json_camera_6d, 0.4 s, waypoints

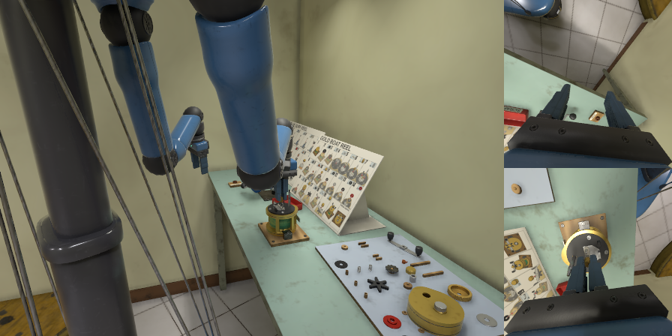R 97 94 999, 3 96 29, -96 11 -25, 10. L -217 0 1254, 5 90 43, -60 -32 74, 64. Base. Camera 527, -3 -96 -30
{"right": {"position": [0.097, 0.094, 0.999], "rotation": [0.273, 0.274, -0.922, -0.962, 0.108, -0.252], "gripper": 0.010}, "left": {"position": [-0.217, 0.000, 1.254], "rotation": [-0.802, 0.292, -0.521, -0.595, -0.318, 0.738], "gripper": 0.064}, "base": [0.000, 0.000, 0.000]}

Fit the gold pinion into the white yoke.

{"right": {"position": [0.097, 0.102, 1.004], "rotation": [0.272, 0.273, -0.923, -0.962, 0.108, -0.252], "gripper": 0.008}, "left": {"position": [-0.217, 0.000, 1.254], "rotation": [-0.802, 0.290, -0.522, -0.595, -0.318, 0.738], "gripper": 0.064}, "base": [0.000, 0.000, 0.000]}
